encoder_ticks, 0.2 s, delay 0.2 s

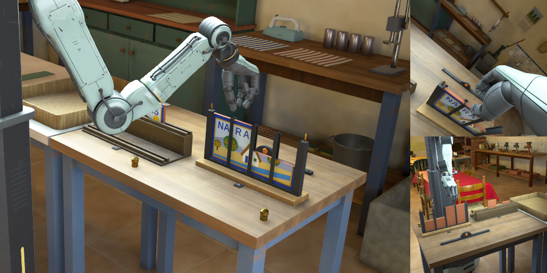R joints 36 19 113 13 -92 -21, 579 -286 229, 5 -8 -100, 98 -19 7, 24, tips 19 35 149, 31 78 150, 8 78 150, -14 48 80. Torso joints 712. Base. Camera -867 -949 718, 83 44 -35, 49 -87 7
2456,2262,3331,2197,999,1812,24,19,35,149,31,78,150,8,78,150,-14,48,80,712,0,0,2048

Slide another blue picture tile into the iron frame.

2329,2232,3434,2109,935,1923,24,19,34,149,31,77,150,7,78,150,-14,48,80,711,0,0,2048
